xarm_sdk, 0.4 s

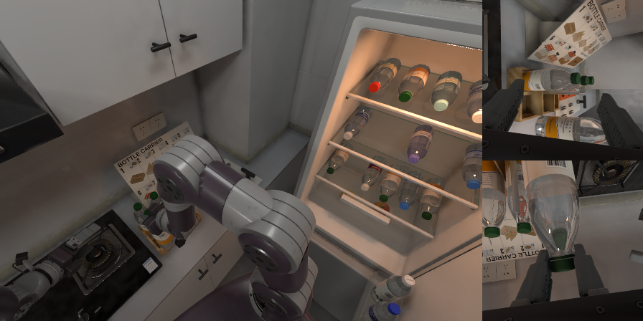R 490 -19 1114, 77 30 -56, -37 93 -1, 31. L 539 169 1079, 61 -67 -43, -6 -57 82, 94. Base. Head -36 46. Camera 9 -46 1760, 56 -41 -72, -59 -81 0
right.set_servo_cartesian([490.2, -18.7, 1114.3, -178.9, 55.9, -157.6])
right.set_gripper_position(278)
left.set_servo_cartesian([539.3, 169.4, 1079.1, 117.8, -22.7, 30.6])
left.set_gripper_position(850)
base.move(0.0, 0.0, 0.0)
head.move(-36.1, 46.0)

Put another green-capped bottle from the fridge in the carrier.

right.set_servo_cartesian([495.5, -16.8, 1114.8, -179.9, 56.6, -158.4])
right.set_gripper_position(0)
left.set_servo_cartesian([539.1, 169.5, 1079.2, 117.9, -22.7, 30.6])
head.move(-35.9, 46.0)
